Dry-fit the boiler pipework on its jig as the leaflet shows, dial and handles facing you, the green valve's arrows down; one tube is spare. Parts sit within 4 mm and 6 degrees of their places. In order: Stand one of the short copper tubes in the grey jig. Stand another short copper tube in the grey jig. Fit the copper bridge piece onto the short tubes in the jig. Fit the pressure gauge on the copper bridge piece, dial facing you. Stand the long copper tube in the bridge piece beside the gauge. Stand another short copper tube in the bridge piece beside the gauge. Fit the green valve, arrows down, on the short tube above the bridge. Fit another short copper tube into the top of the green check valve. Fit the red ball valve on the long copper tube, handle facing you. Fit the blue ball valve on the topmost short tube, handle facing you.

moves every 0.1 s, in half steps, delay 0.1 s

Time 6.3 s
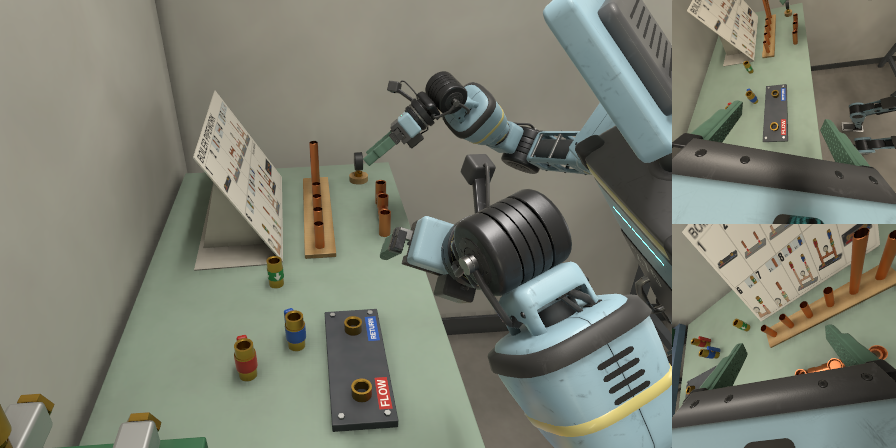C531 R516631533423563489509528596110e617642564 L529600388486565575594532489110e577619308

R455534468507498501500e467502486
R457532467510496501500e467500486
R458532466510496501500e467500486
R462528468510496501500e468498488
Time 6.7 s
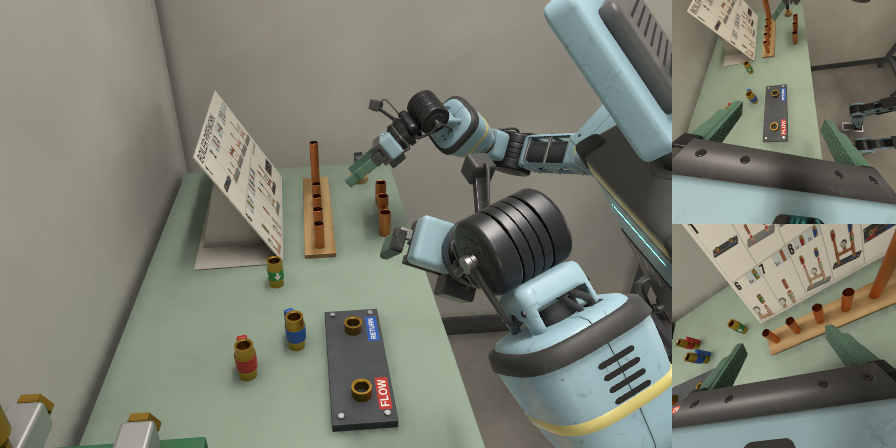C531 R506639526423563492507521597110e609643561 L529600388486565575594532489110e577618308

R465524469510496501500e471496489
R468522470513496502500e474494489
R470520471513496502500e476494490
R476518472510494501500e476492490
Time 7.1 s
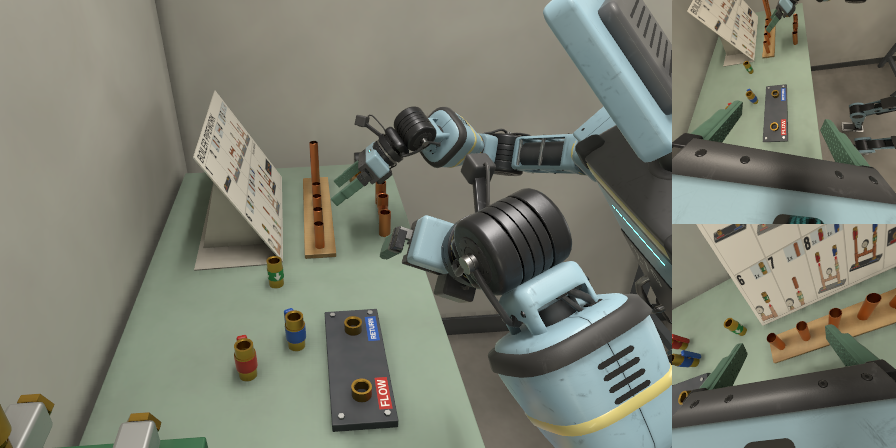C531 R498644519422563495504513599110e602642558 L529600388486565575594532489110e577619308

R478516476510494501500e482496492
R480514479509496504500e484496493
R483512482508498502500e484494493
R487510484507498501500e485494494
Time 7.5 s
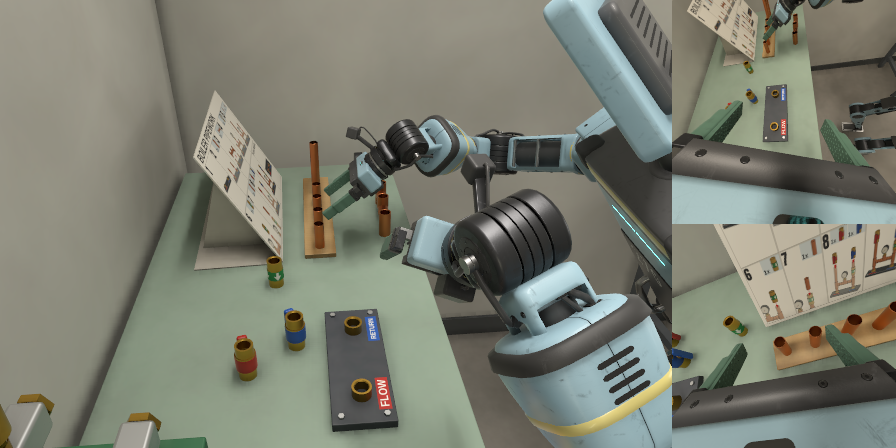C531 R493648514421562497500505600110e598641556 L529600388486565575594532489110e577619308

R488506486507496501500e488496495
R492504490505496502500e493498495
R494504494e496498497
R497504495503500501500e497498499
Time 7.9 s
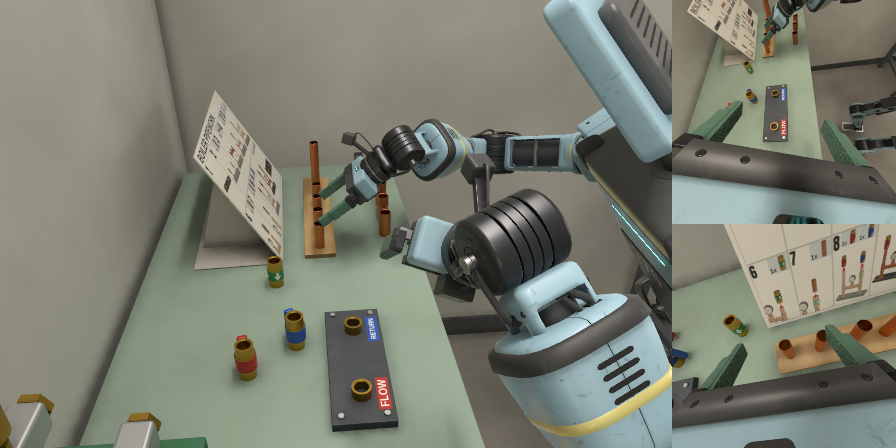C531 R491649511421561498498501600110e595640555 L529600388486565575594532489110e577619308

hold
R500498500500500500500
hold
hold
